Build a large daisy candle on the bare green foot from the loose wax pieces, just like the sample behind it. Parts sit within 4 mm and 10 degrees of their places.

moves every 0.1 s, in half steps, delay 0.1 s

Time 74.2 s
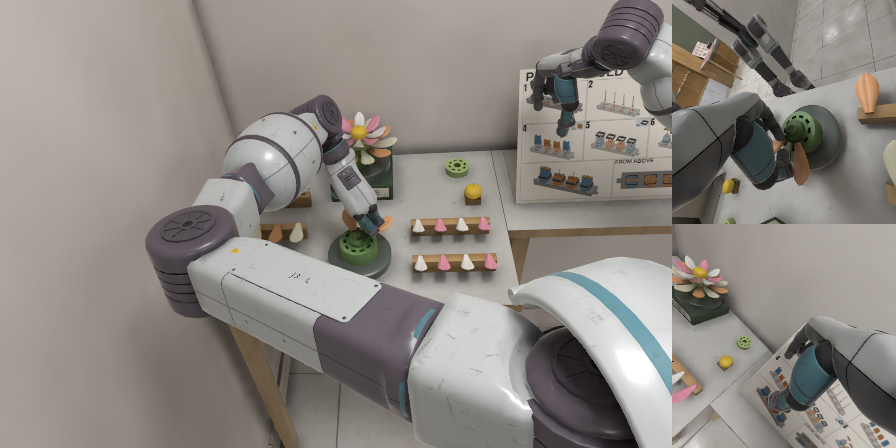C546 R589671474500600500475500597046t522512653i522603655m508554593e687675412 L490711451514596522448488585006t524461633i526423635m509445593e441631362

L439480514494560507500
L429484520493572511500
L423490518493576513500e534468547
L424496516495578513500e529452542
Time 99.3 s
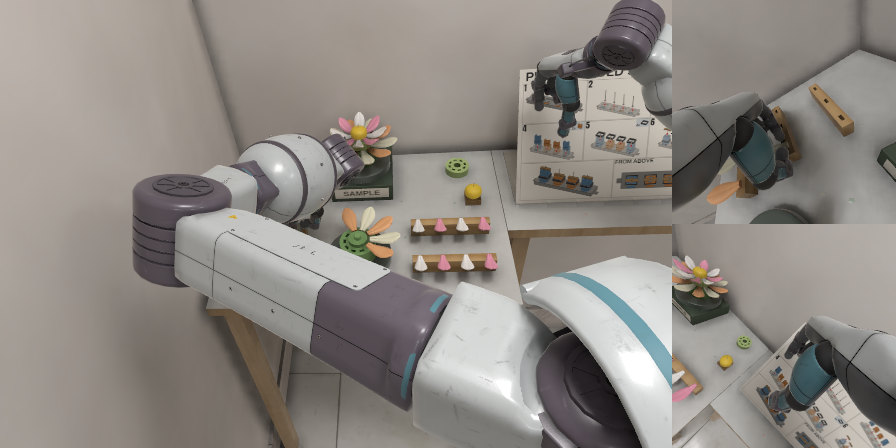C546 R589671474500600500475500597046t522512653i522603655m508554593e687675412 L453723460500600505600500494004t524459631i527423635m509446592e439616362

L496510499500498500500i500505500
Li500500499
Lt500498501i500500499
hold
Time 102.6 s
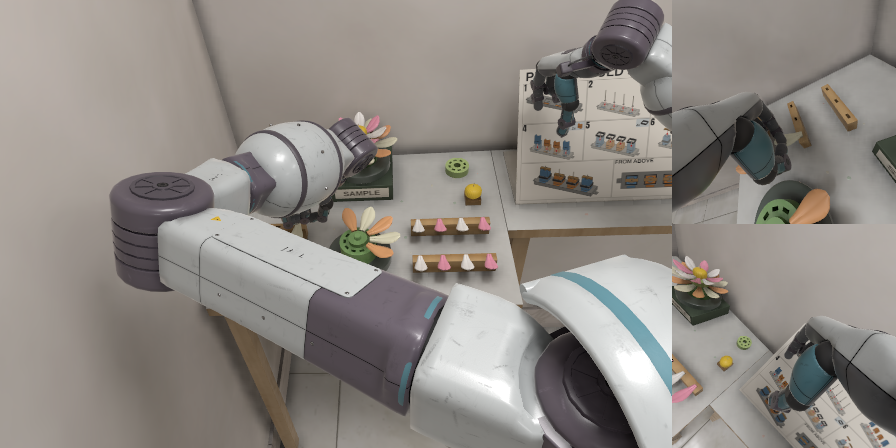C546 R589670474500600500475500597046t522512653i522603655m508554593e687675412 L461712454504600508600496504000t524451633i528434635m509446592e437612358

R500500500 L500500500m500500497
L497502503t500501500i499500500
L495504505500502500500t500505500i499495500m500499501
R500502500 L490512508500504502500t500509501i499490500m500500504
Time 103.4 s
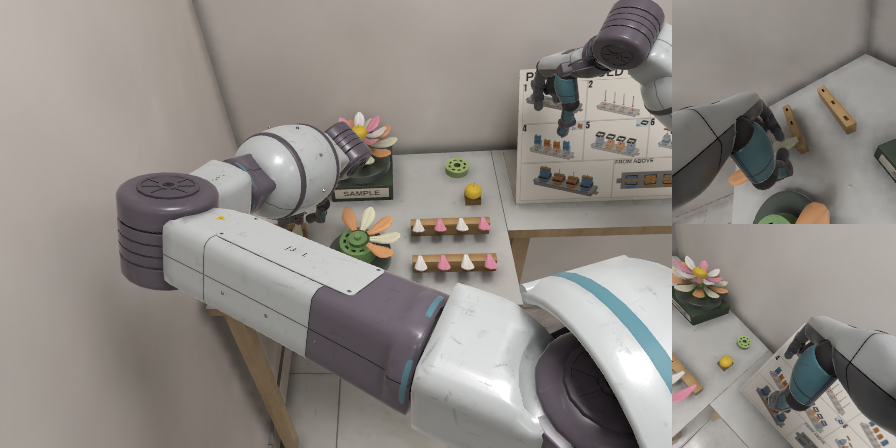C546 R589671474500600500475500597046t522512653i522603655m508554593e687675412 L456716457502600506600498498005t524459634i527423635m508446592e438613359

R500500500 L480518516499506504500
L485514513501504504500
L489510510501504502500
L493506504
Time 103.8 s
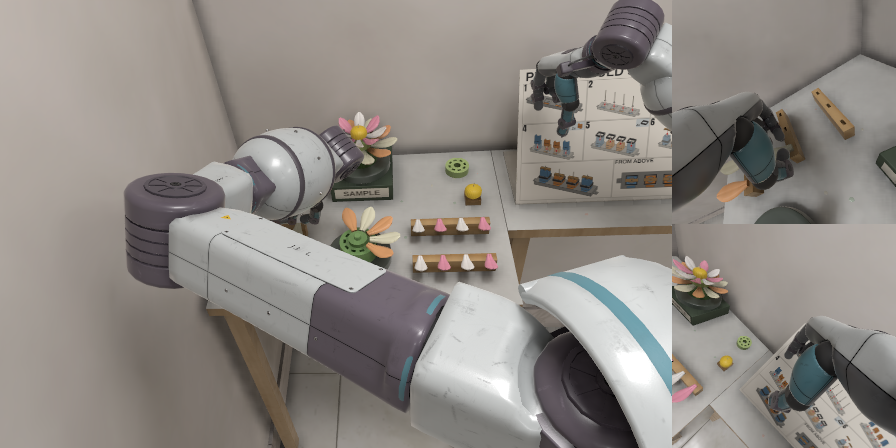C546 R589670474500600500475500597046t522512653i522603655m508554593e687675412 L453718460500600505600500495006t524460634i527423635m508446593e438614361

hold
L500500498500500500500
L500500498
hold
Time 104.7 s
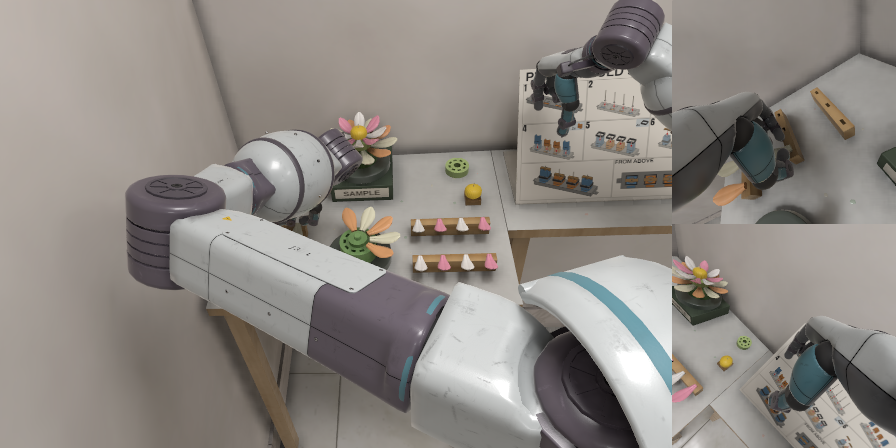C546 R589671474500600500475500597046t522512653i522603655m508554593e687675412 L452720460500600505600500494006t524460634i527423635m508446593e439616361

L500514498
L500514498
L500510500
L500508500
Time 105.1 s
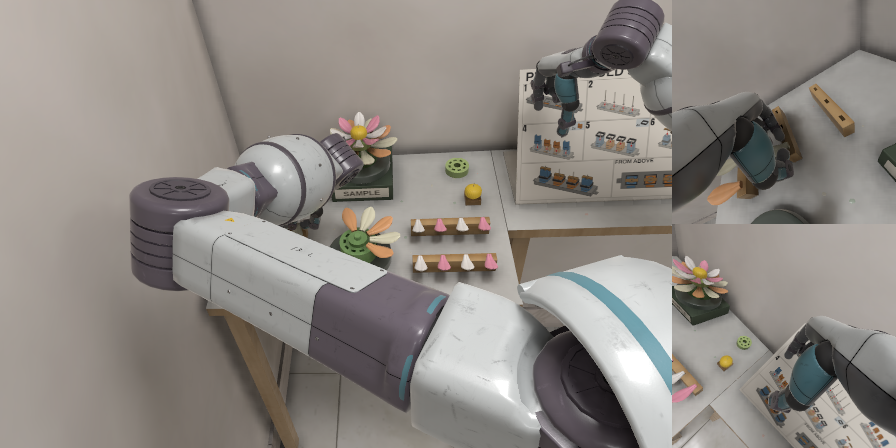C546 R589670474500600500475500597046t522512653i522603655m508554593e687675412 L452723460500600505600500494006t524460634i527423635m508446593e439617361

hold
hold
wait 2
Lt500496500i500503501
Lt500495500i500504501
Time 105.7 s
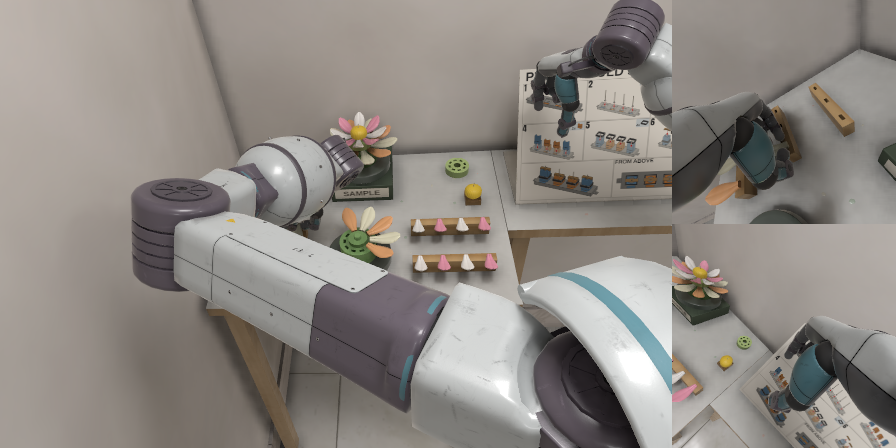C546 R589671474500600500475500597046t522512653i522603655m508554593e687675412 L452723460500600506600500494005t524460633i527423635m508446593e439617361

Li500504501
Lt500501500i500505501
Lt500501499i500501500
Lt501498498i501502498m500500499
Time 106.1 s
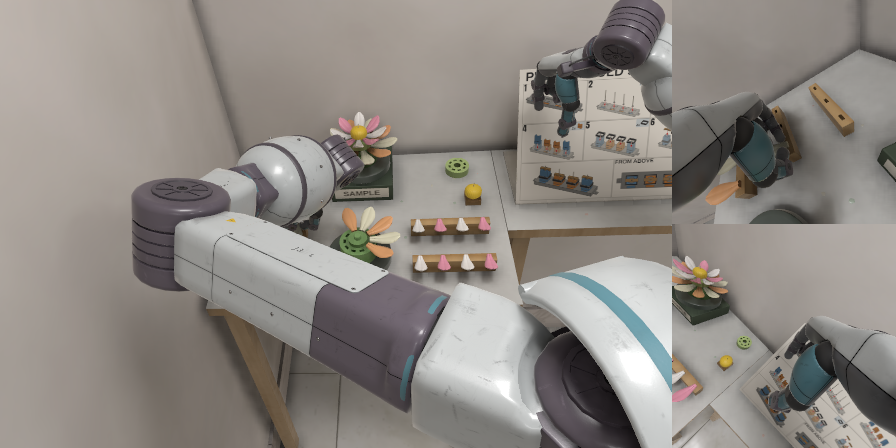C546 R589670474500600500475500597046t522512653i522603655m508554593e687675412 L452723460500600506600500494002t524459634i527428636m508446593e439617361

Lt501493497i501503498m501500496
Lt501492497i501505498
L500502500m500500496
L500500500m500500496
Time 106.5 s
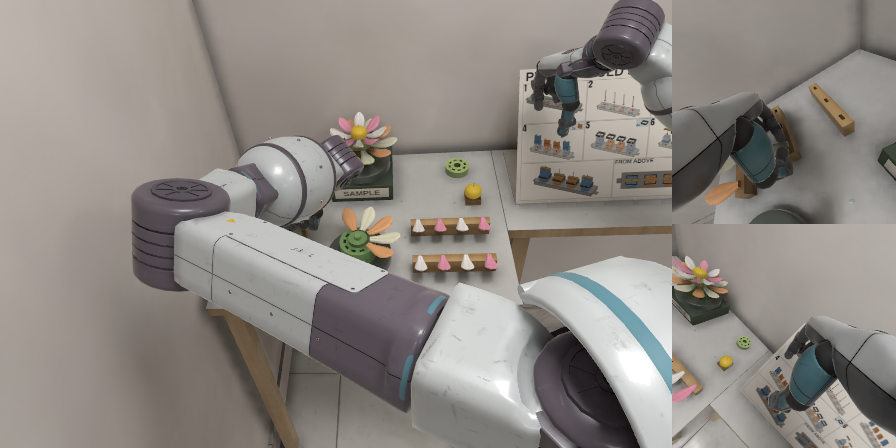C546 R589670474500600500475500597046t522512653i522603655m508554593e687675412 L452723460500600506600500494000t524457633i527427635m509446589e439617361

L500494500m500500496
L500484500i501506497m500500496
L508468494500496498500
L521456482501492496500m500500496
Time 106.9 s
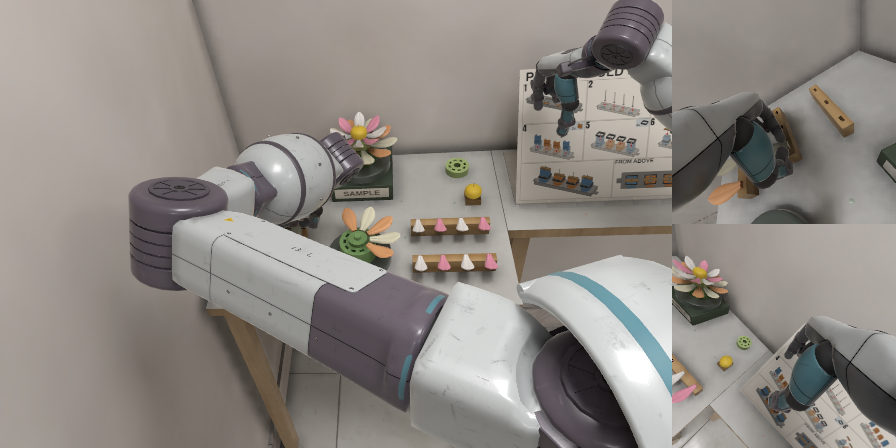C546 R589670474500600500475500597046t522512653i522603655m508554593e687675412 L453720460501600506600500495000t524457633i527428635m509446584e438615360

L541452467501486494500
L563452452504480493500m500500496e491476485
L580458441505476489500
L588468435505472487500m500499498
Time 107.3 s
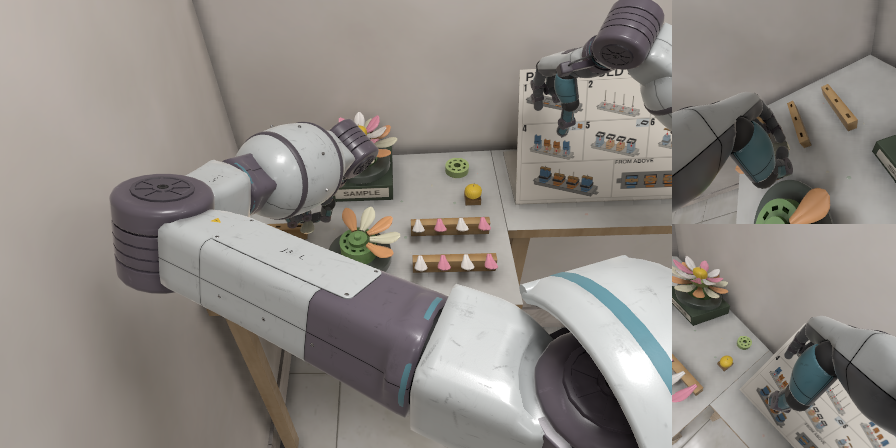C546 R589670474500600500475500597046t522512653i522603655m508554593e687675412 L463711452504599509600495506000t524457633i527428635m509446580e437612358

L591486432505470487500
L591498432507470489500
L580508441504474491500
L560520455502480492500e504514509
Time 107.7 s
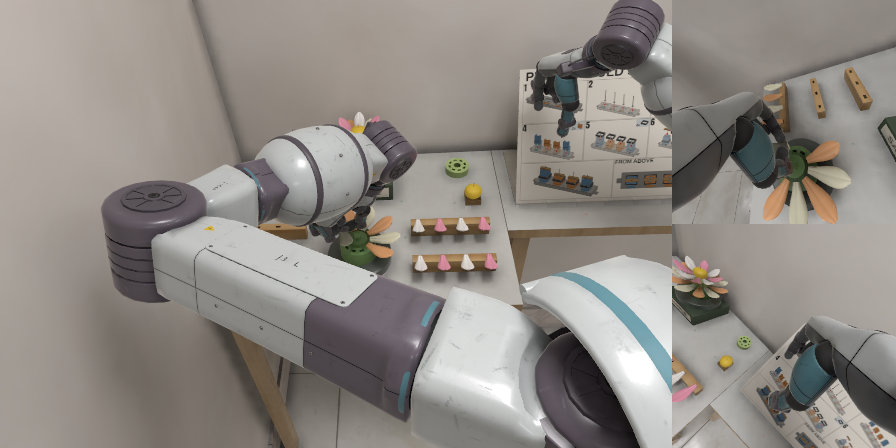C546 R589670474500600500475500597046t522512653i522603655m508554593e687675412 L483708438509598517595486527000t524457633i527428635m509445579e435613355

L540522473501488494500
L519518488501494496500
L507510498
hold
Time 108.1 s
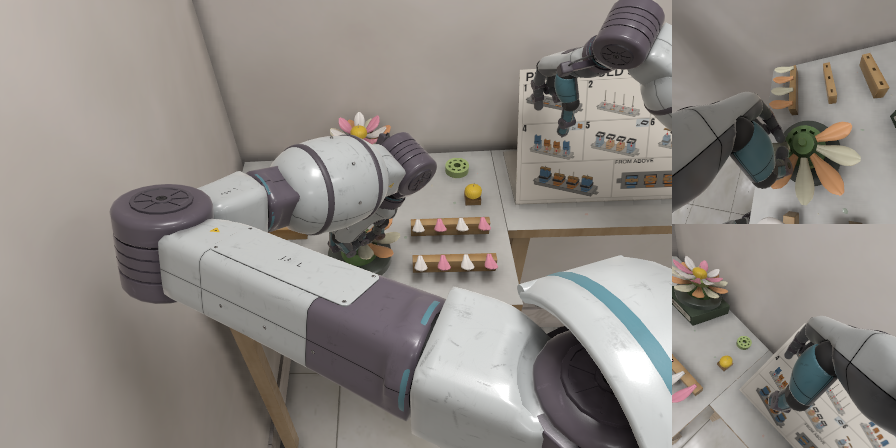C546 R589670474500600500475500597046t522512653i522603655m508554593e687675412 L490711434511597520592482534000t524457633i527428635m509445579e436616357

hold
hold
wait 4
L500504500500500502500
L500508500497500503500
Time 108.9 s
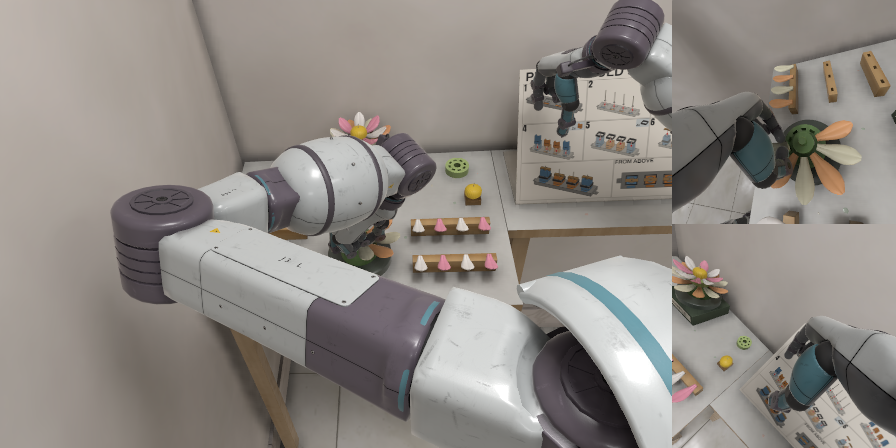C546 R589670474500600500475500597046t522512653i522603655m508554593e687675412 L490712433511597520592482534000t524457633i527428635m509445579e436616357

L500512502
L500512502500498502500
L500510500500498502500
L500506500
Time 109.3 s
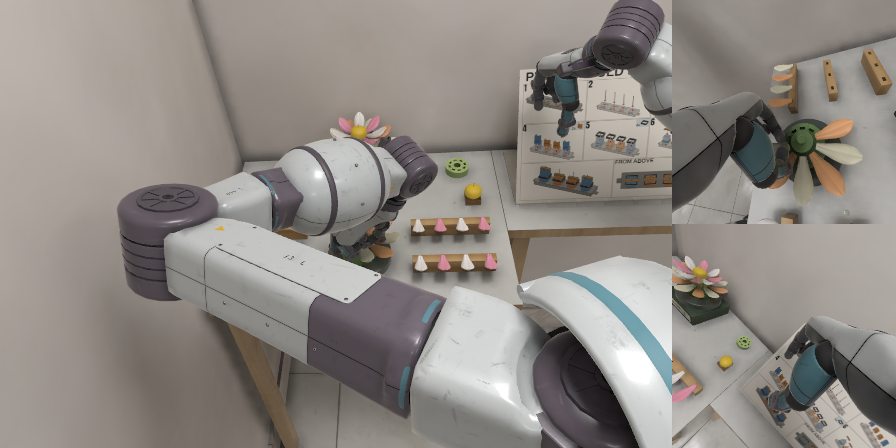C546 R589671474500600500475500597046t522512653i522603655m508554593e687675412 L490714434510598519593484534000t524457633i527428635m509445579e437617358

L500504500
L500504500
hold
hold
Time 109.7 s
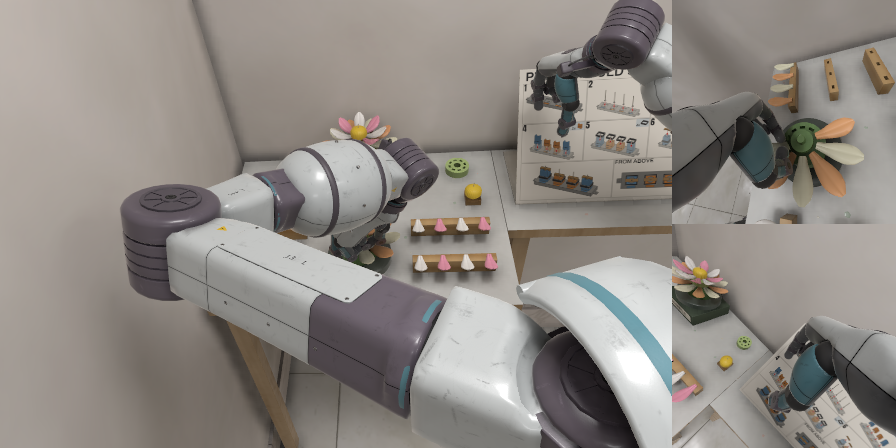C546 R589670474500600500475500597046t522512653i522603655m508554593e687675412 L490715434509598518592485535000t524457633i527428635m509445579e437618359

L500500500
hold
hold
L500502500
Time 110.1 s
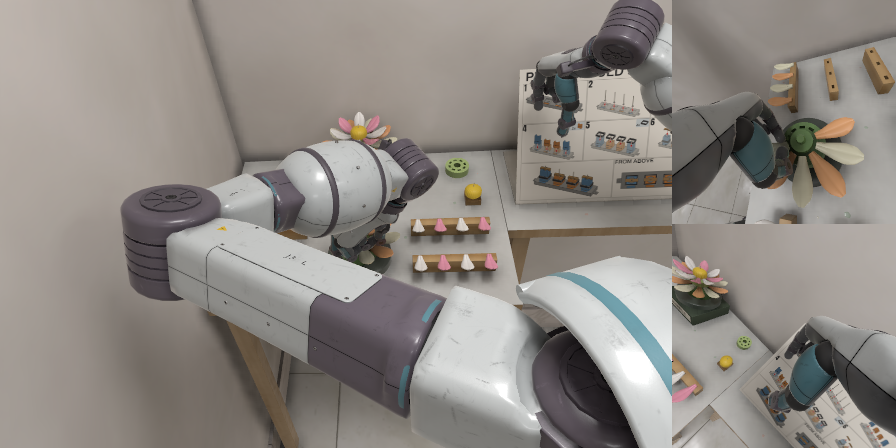C546 R589670474500600500475500597046t522512653i522603655m508554593e687675412 L490715434509598518593485535000t524457633i527428635m509445579e437618359

L500504500
L500506500
Lt501496498i500504498
L500502500t500499499i500501499
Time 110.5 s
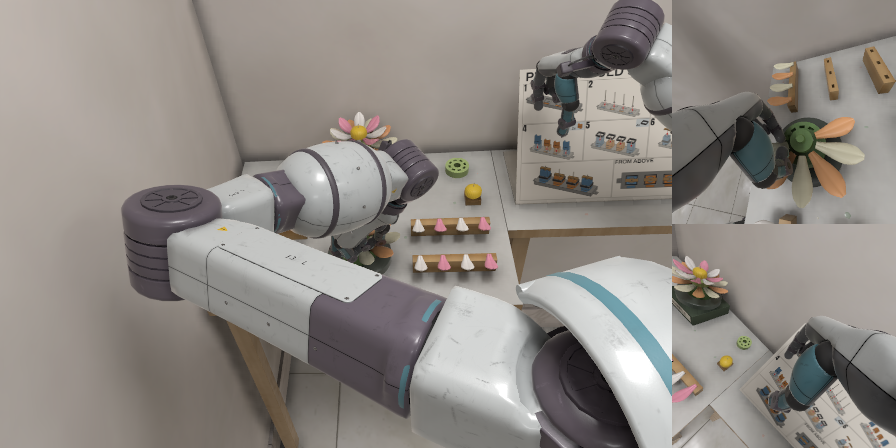C546 R589670474500600500475500597046t522512653i522603655m508554593e687675412 L490716434509598518593485535000t524457633i527428634m509445579e437618359

L500502500t500501500i500499500
hold
Lt500501500i500499500
Lt500501500i500499500
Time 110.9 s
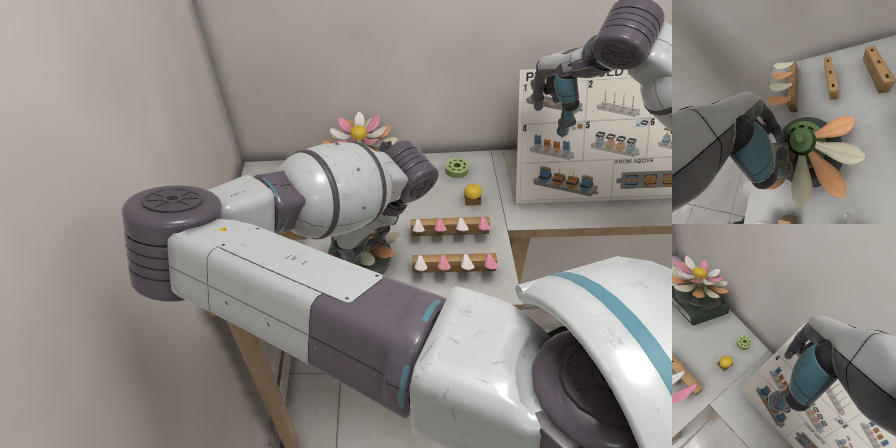C546 R589670474500600500475500597046t522512653i522603655m508554593e687675412 L490716434509598518593485535002t524458633i527427634m509445579e437618359

Lt500503500i500497500
Lt500502500m500500501
Lm500501506
Lm500502509
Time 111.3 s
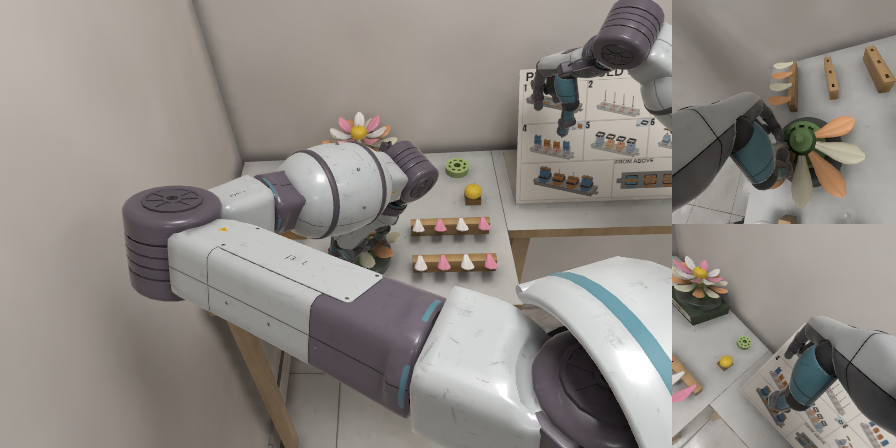C546 R589670474500600500475500597046t522512653i522603655m508554593e687675412 L490716434509598518593485535005t524460633i527425634m509445579e437618359

L500498500i499499501m500502509
L500494500m500500508
L500490500m500499505
L501486502494502499500
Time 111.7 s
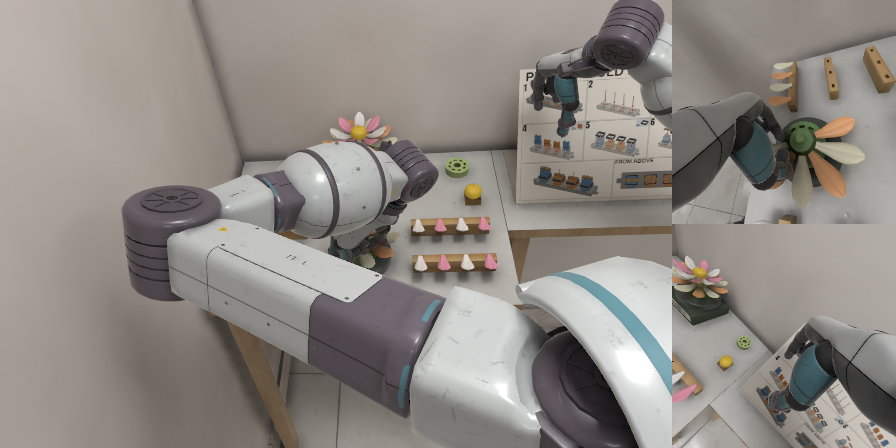C546 R589671474500600500475500597046t522512653i522603655m508554593e687675412 L490716434509598518593485535005t524460633i526424635m509447589e437618359

L504482507484506496500
L511484513473510493500m500500501
L515490516463512491500
L515496514459512490500
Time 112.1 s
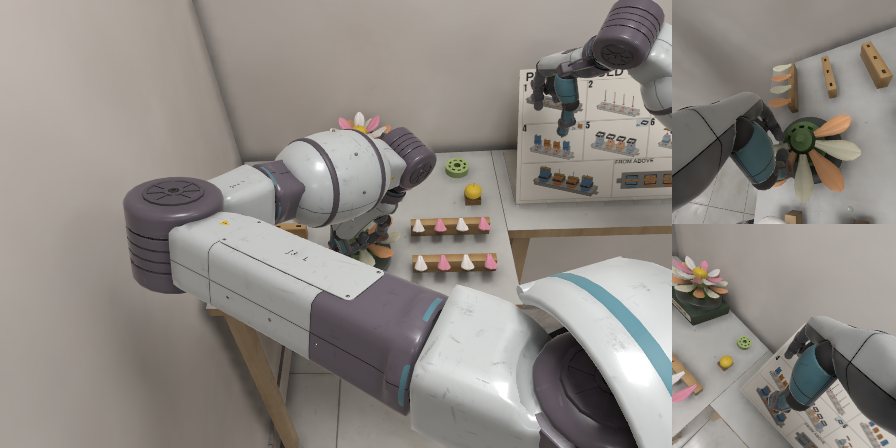C546 R589670474500600500475500597046t522512653i522603655m508554593e687675412 L491713434513599507593486533005t524460633i526424635m509446592e439616362

L513500514463510493500
L510508509476508496500
L505512503490504498500e514500518
L500512498
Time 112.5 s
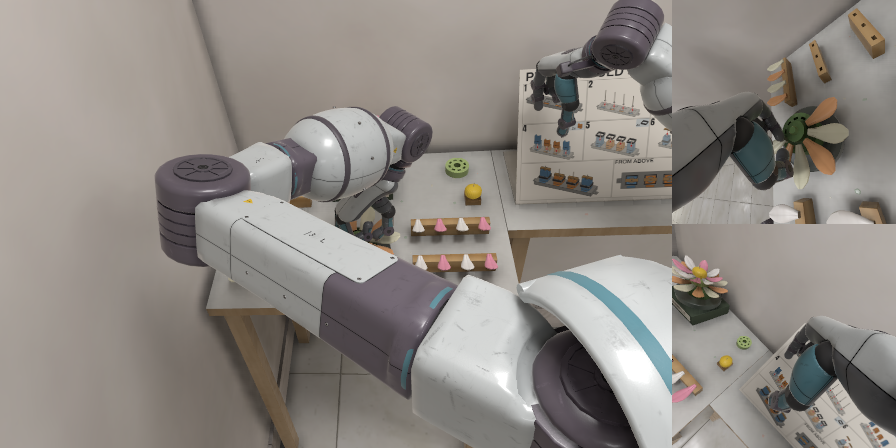C546 R589671474500600500475500597046t522512653i522603655m508554593e687675412 L494713436518597481595488529005t524460633i526424635m509446593e446616371

L498508500500500500500
L500506500
hold
L500494500
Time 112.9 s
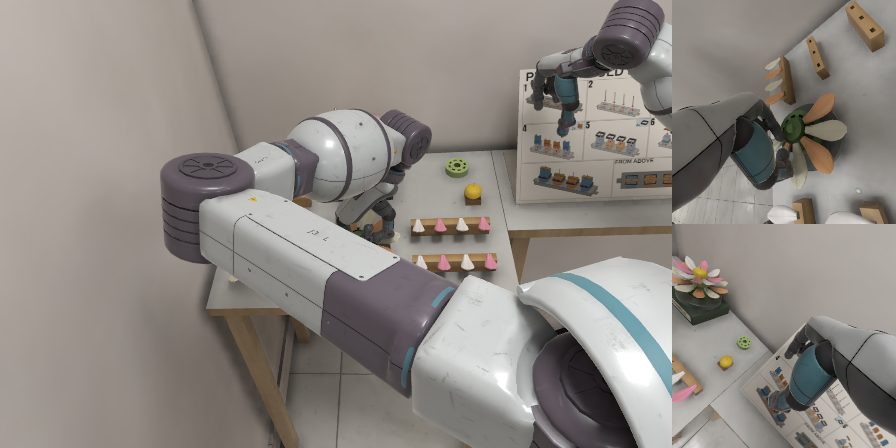C546 R589670474500600500475500597046t522512653i522603655m508554593e687675412 L494714436518596480595488529005t524460633i526424635m509446593e446616371

L499484498500498500500i500499500
L490466491501492496500
L476454482501482488500
L450448461503466478500
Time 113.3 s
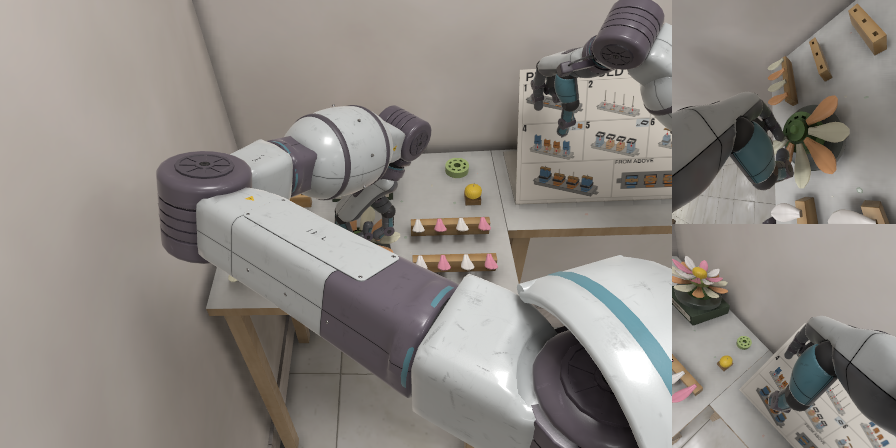C546 R589671474500600500475500597046t522512653i522603655m508554593e687675412 L494711435519596481594487531006t524460633i526423635m509446593e445615370

L430448442506452468500
L418452431511444464500
L420458431515442465500e426494338
L440470444513456472500
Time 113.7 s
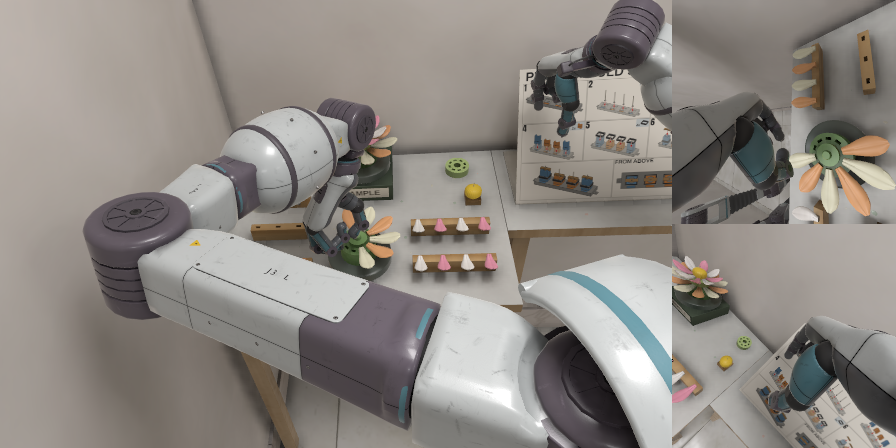C546 R589671474500600500475500597046t522512653i522603655m508554593e687675412 L482700425542591496575467557006t524460633i526423635m509446593e430613345

L462478464508472483500
L483492484504486493500
hold
hold
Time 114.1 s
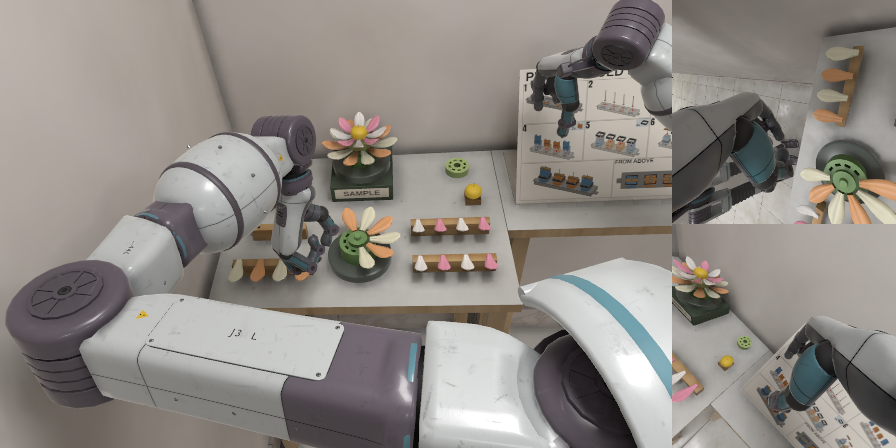C546 R589670474500600500475500597046t522512653i522603655m508554593e687675412 L473695417553584515555453569006t524460633i526423635m509446593e423613324

hold
hold
hold
hold
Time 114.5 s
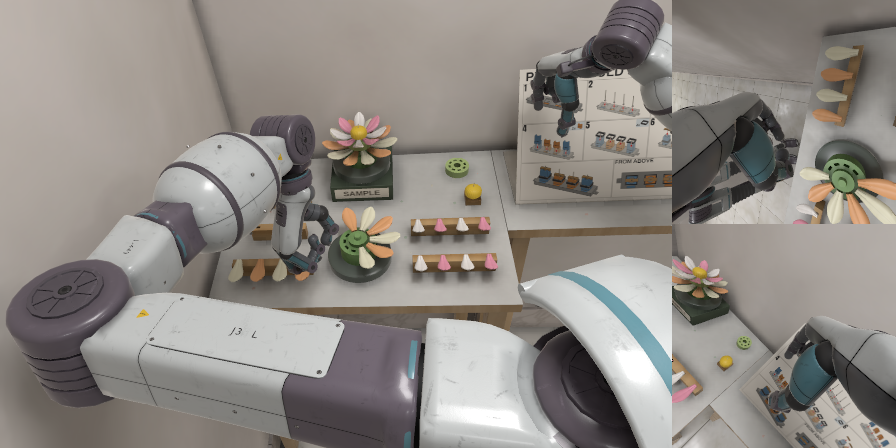C546 R589670474500600500475500597046t522512653i522603655m508554593e687675412 L473695417553584514555453569006t524460633i526423635m509446593e423613324

L500500500
hold
hold
hold
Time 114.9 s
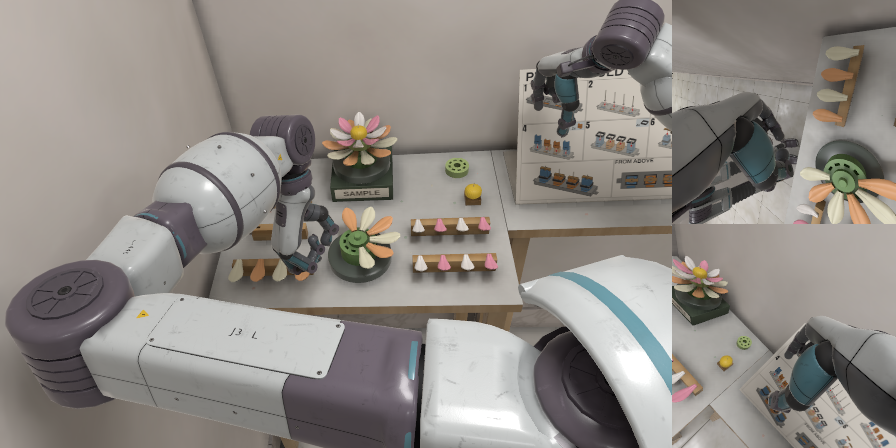C546 R589670474500600500475500597046t522512653i522603655m508554593e687675412 L473695417553584514555453569006t524460633i526423635m509446593e423613324

Lt500501502i499499503
Lt501509510i497488512
Lt501524519i495469519
Lt499541518i496456514
Lt498540510i499463505
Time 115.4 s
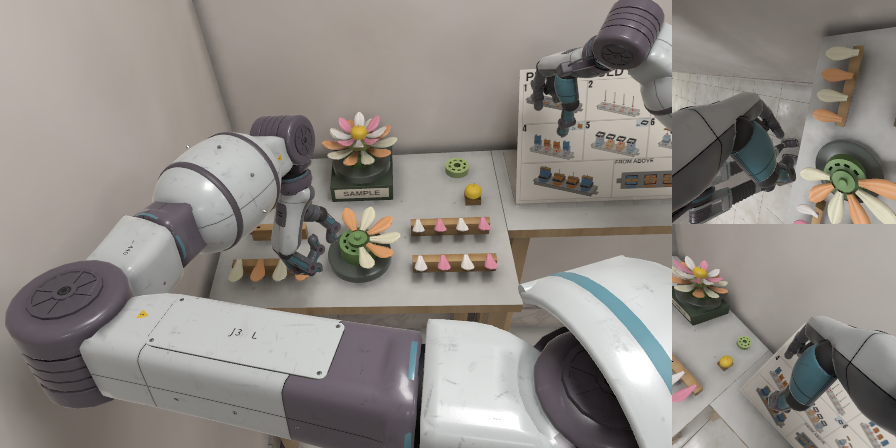C546 R589671474500600500475500597046t522512653i522603655m508554593e687675412 L473695417553584514555453569032t525476648i522401653m509446593e423613324

Lt498529501i501482499
Lt499514498i501492498
Lt499507498i500497499
Lt499503499
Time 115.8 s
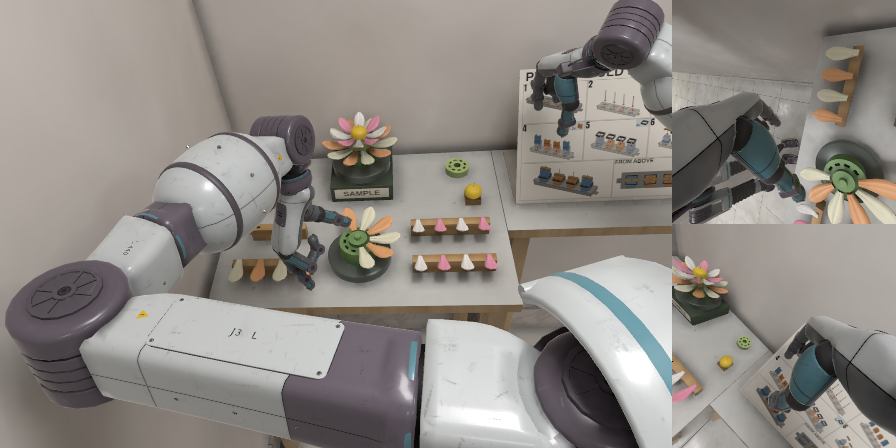C546 R589670474500600500475500597046t522512653i522603655m508554593e687675412 L473695417553584514555453569082t522512652i522372653m509446593e423613324

hold
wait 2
L497500497501496496500t500493502i500508502
L493502494503490495500t500489502i500512502
L490506491508484494500t500487501i500514501
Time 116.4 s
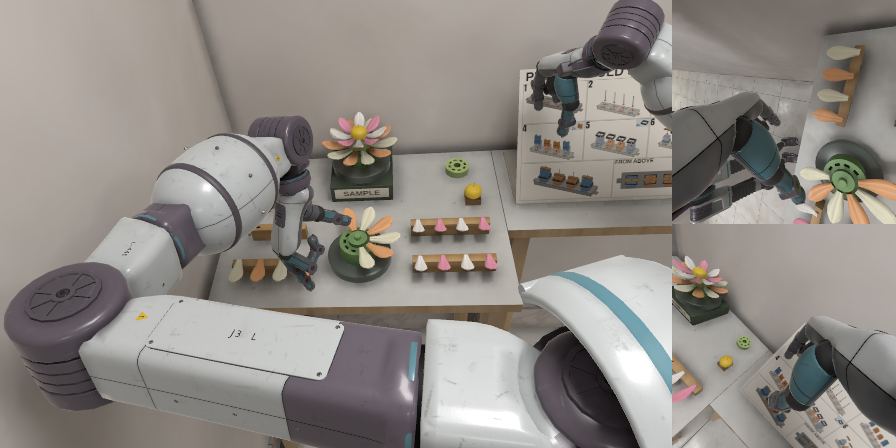C546 R589671474500600500475500597046t522512653i522603655m508554593e687675412 L472695417554583516553452570080t522511653i522375654m509446593e422613324

L487506486511478490500t500488500i500512500
L483506486511474488500t500491500i500510500
L483508486514474487500t500491500i500510500
L485508484515474487500t500490500i500511500
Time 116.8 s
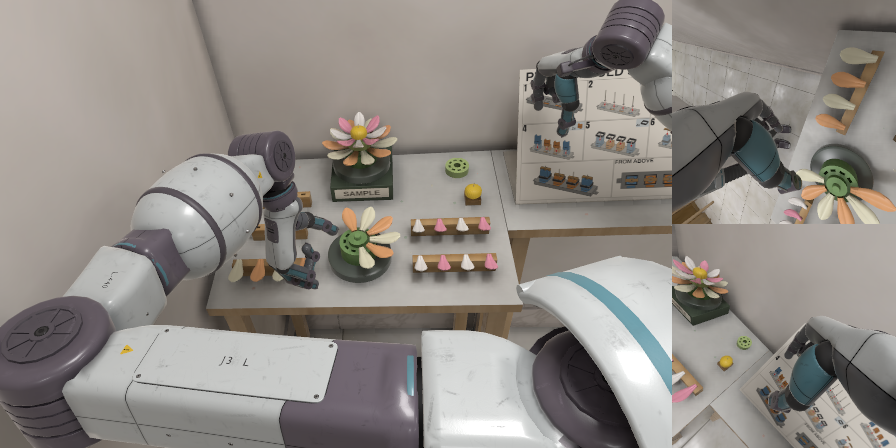C546 R589670474500600500475500597046t522512653i522603655m508554593e687675412 L469696415556576533535442574056t522495654i522392655m509446593e420614311

L483508484515472489500t500490500i500511500
L483508484516472492500t500490500i500511500
L485508484516474492500t500491500i500511500
L485508484516474492500t500491500i501511500
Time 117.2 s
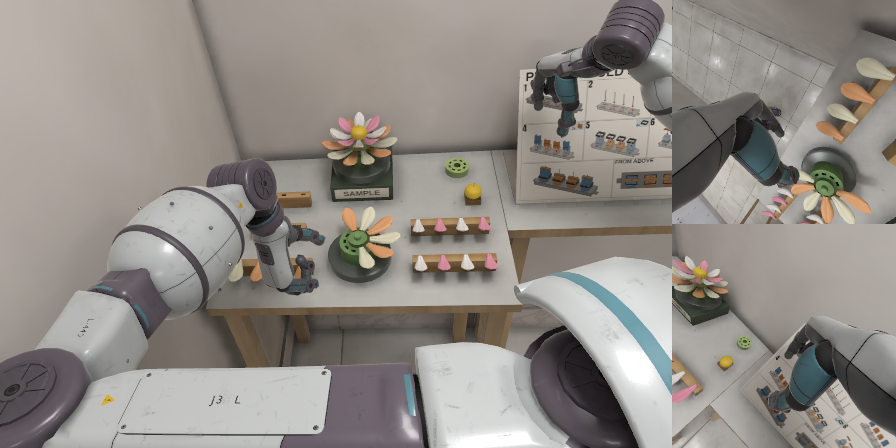C546 R589670474500600500475500597046t522512653i522603655m508554593e687675412 L466698412552567553516432571037t522483654i522406655m509446593e419615296

L485508484518474494500t500491500i501511500
L485508484517474496500t500490500i501511500
L487508485517474496500t500490499i501511500
L487508485517474496500t499489500i500505500
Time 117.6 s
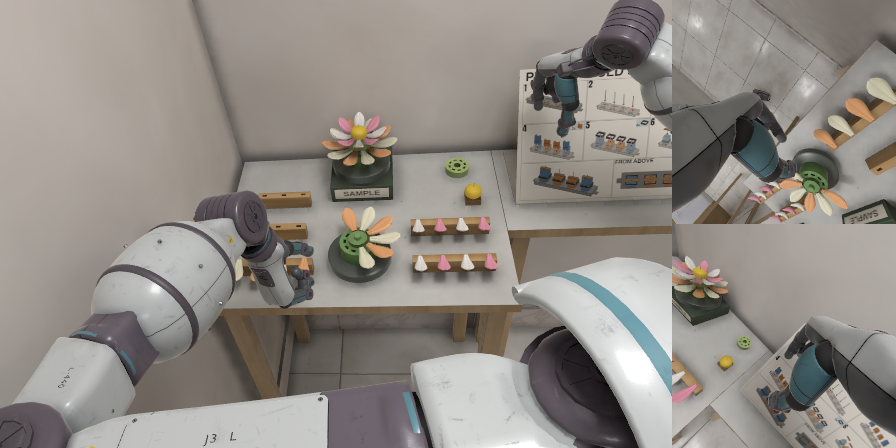C546 R589670474500600500475500597046t522512653i522603655m508554593e687675412 L463699410544559568502424565021t522473654i523418655m509446593e419615286

L487510486519474498500t500489500i501504500
L487510485518474500500t500499500i500502500
L487510485518474500500t501497499i501508499m500500498
L489510485518474502500t500499500i500501500m500499500
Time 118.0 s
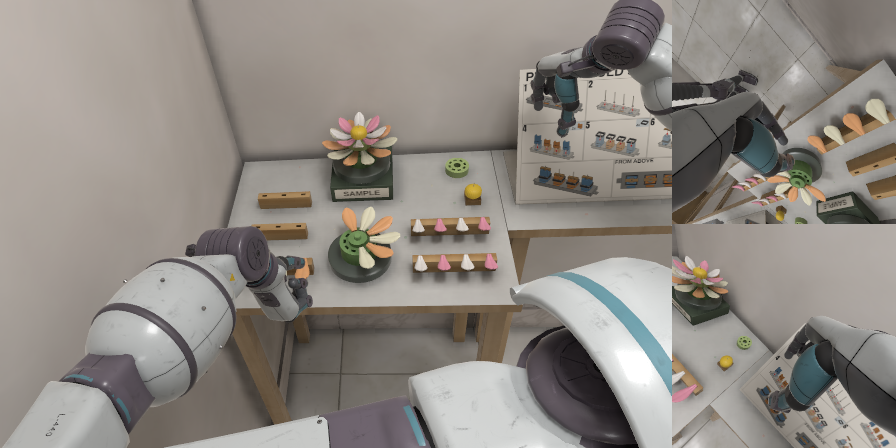C546 R589670474500600500475500597046t522512653i522603655m508554593e687675412 L459701407527547584488415551009t522465653i524425655m509446592e421614272

L489510487518474502500t500498500i500501500
L488510489516476504500t500494499i500503499m500500499
L492512492514478503500t500498500i500498500m500500501
L496514499510484502500
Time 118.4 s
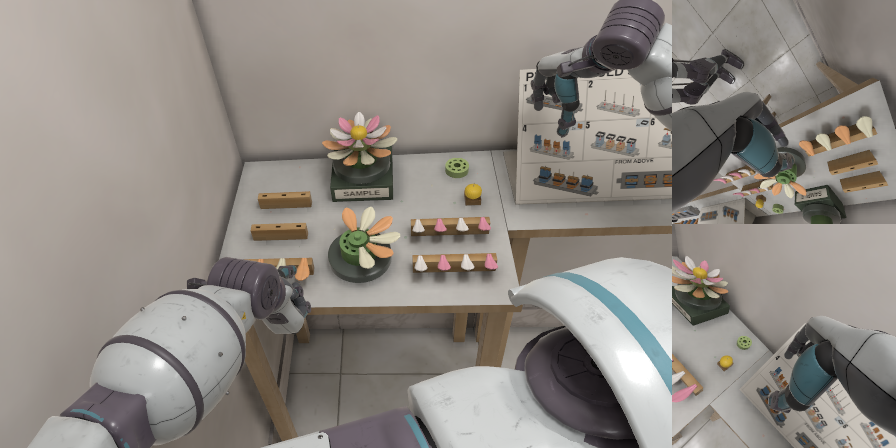C546 R589670474500600500475500597046t522512653i522603655m508554593e687675412 L456702406512538592483410539004t522461653i524427654m509445592e422613267

L497518503506492501500
L500522510
L499526512
L501526513
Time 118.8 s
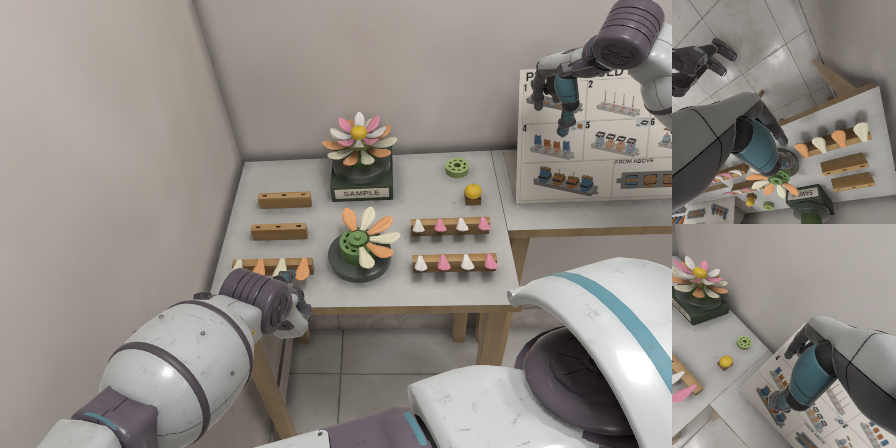C546 R589670474500600500475500597046t522512653i522603655m508554593e687675412 L456706407507534594482408535006t522461653i524424655m509445593e422614268

L501524513
L501522513
L501522513
L501524513
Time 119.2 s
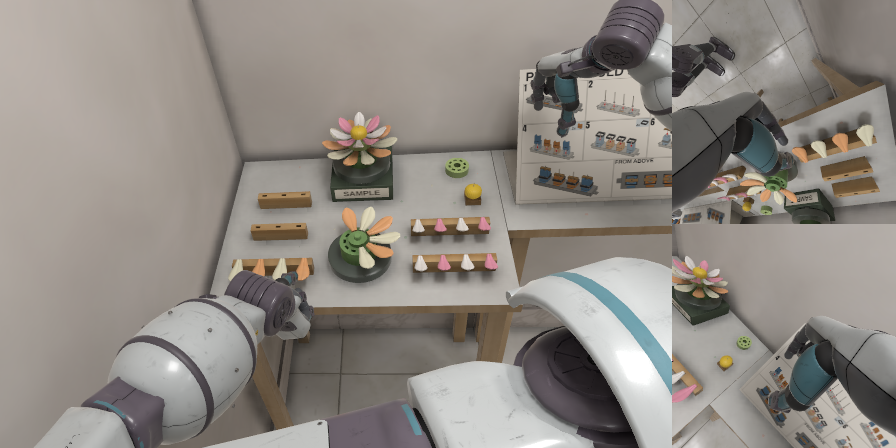C546 R589670474500600500475500597046t522512653i522603655m508554593e687675412 L456711410507534594482408535006t522461653i524424655m509445593e421615273

L501524513
L502522511
L500518510
L500514508
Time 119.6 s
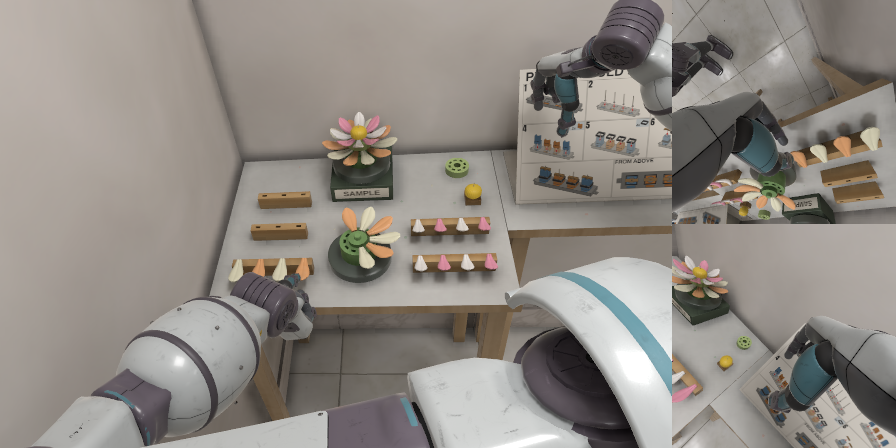C546 R589671474500600500475500597046t522512653i522603655m508554593e687675412 L456716412507534594482408535006t522461653i524424655m509445593e420617278

L501510504
hold
hold
L500500500
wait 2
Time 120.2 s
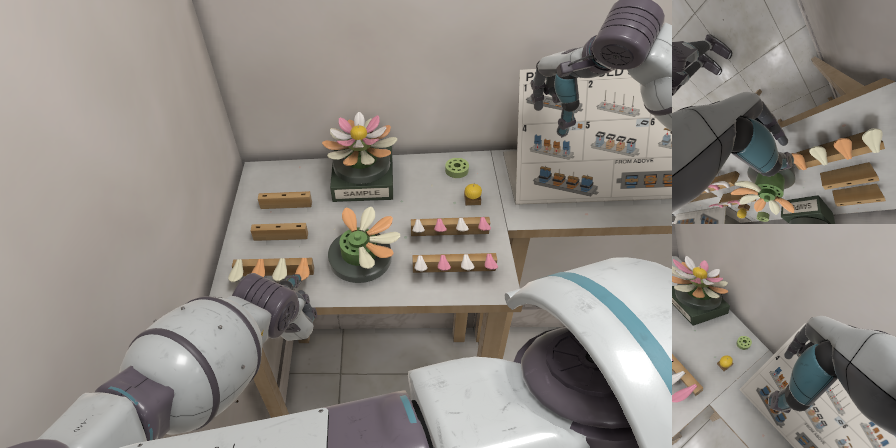C546 R589670474500600500475500597046t522512653i522603655m508554593e687675412 L456718413507534594482408535006t522461653i524424655m509445593e420618280

hold
hold
L500500502
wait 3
L502500507500498500500
L503502513
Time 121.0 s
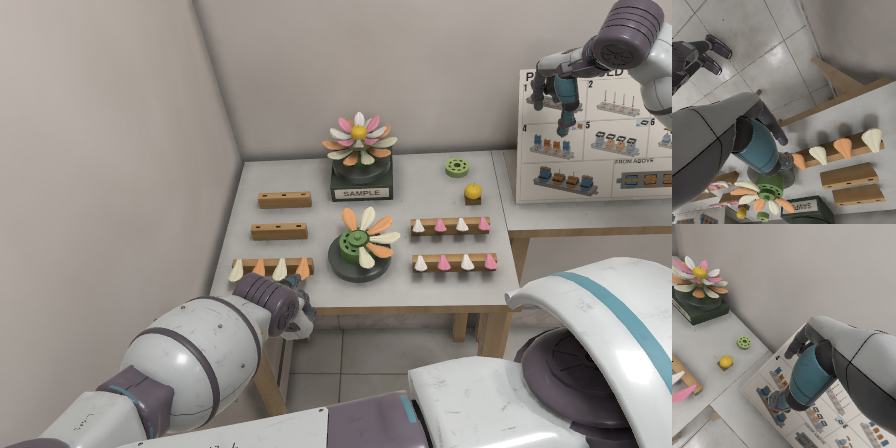C546 R589671474500600500475500597046t522512653i522603655m508554593e687675412 L456718413507534594482408535006t522461653i524424655m509445593e420618280

L504504524e497500528
L504506528501498502500
L503504530
L503510521
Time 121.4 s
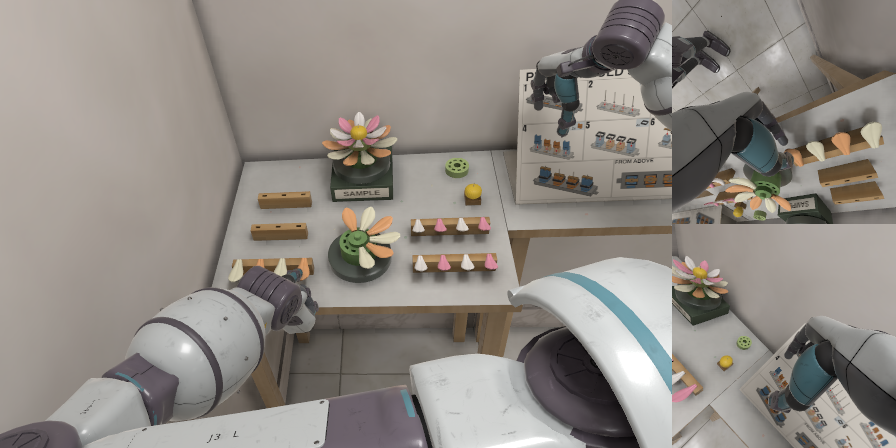C546 R589670474500600500475500597046t522512653i522603655m508554593e687675412 L457719419505534594482408534006t522461653i524424655m509445593e420619287

L502504517
L500502508t500499500
Lt500495500i500504500
hold
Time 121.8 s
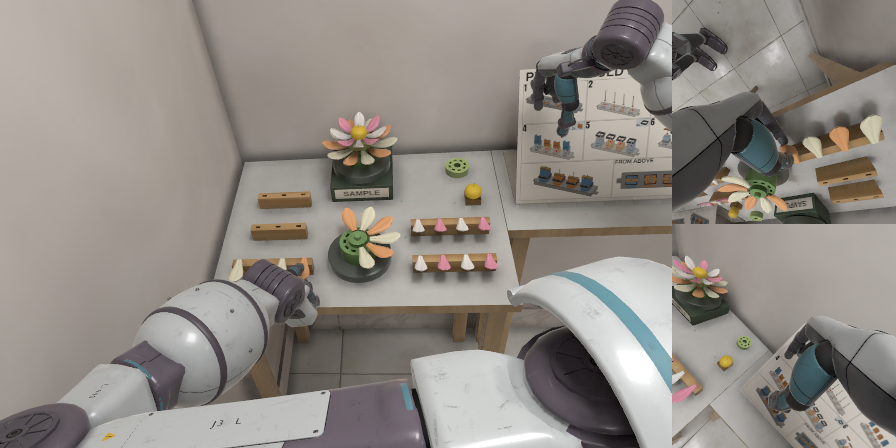C546 R589671474500600500475500597046t522512653i522603655m508554593e687675412 L457720422505534594482408534006t522461653i524424655m509445593e419620289

L502500500t499495500
Lt500496500i501504500
Lt500496500i501504500
Lt500496500i500504500
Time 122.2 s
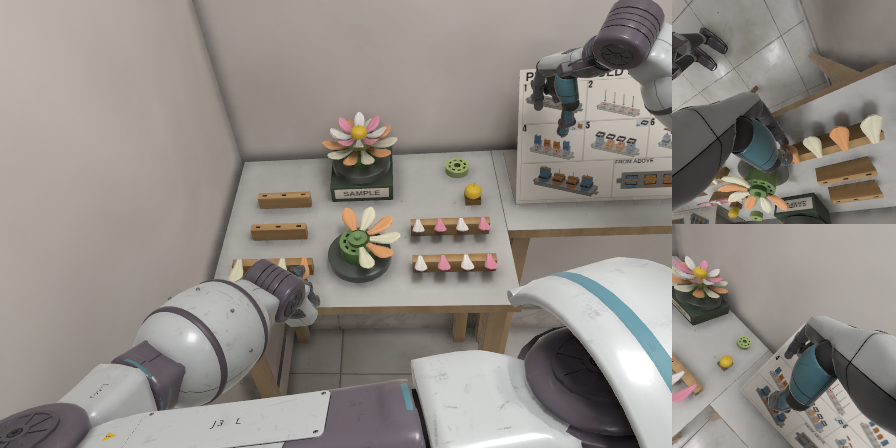C546 R589670474500600500475500597046t522512653i522603655m508554593e687675412 L457720422505534594482408534000t521455653i524428655m509445593e419620289

Lt500496500i500504500
Lt500497499i500503499m500500499
Lt501493497i501507497m500500496
Lt501489496i502511496
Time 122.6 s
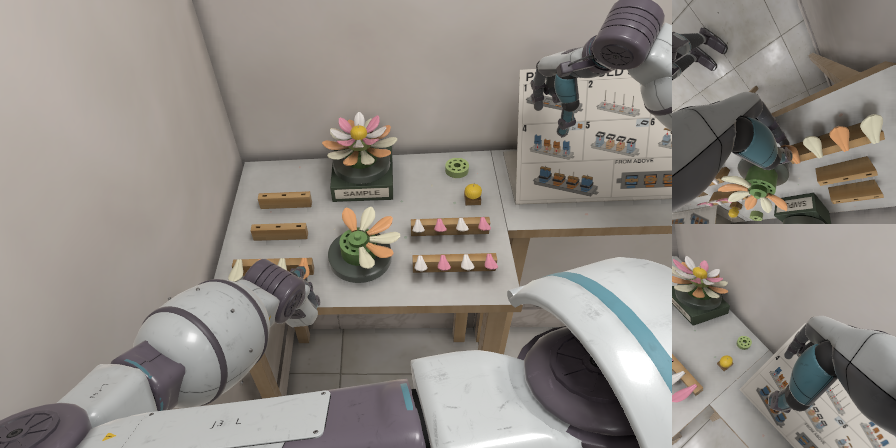C546 R589670474500600500475500597046t522512653i522603655m508554593e687675412 L457720422505534594482408534000t521453654i524430655m509445593e419620289

Li502510496m500500496
L500496500i502510497m500500496
L500486500m500500496
L500478500m500500496
